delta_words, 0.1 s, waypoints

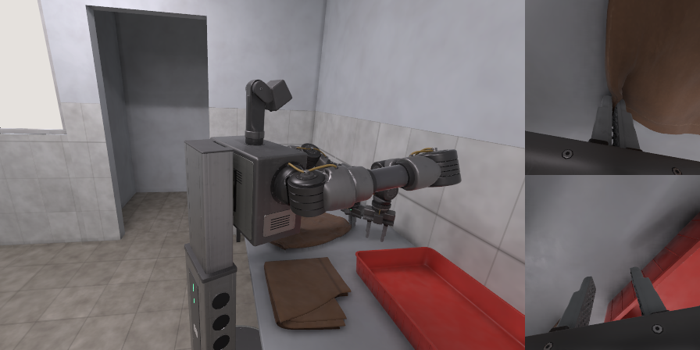R 483 531 900, 0 100 0, 88 0 -48, 45. L 495 621 1165, 17 97 15, -66 0 75, 4. Base. Camera 638, 1 30 95, 100 -4 0

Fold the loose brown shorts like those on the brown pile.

R up 3 away 1 tipaway 0 L left 5 up 17 away 4 tipaway 0 close 1 B501500500
